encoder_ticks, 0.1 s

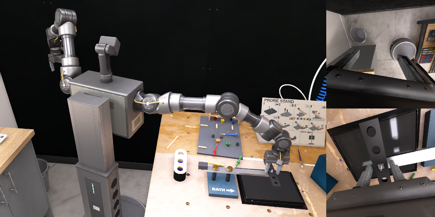R joints 153 75 117 46 3 58 82, 152 -907 117, 1 0 -100, -30 95 0, 47. L joints 159 10 118 116 19 44 132, 308 576 344, 0 0 -100, 0 -100 0, 110. Torso joints 780. Base. Camera -1000 -755 1083, 79 32 -51, 39 -92 2
3790,2897,3375,2573,2080,2705,2976,47,3862,2165,3388,3364,2263,2550,3544,110,780,0,0,2048

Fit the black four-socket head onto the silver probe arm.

3802,2892,3363,2580,2081,2704,2975,47,3862,2166,3388,3363,2263,2550,3544,110,780,0,0,2048
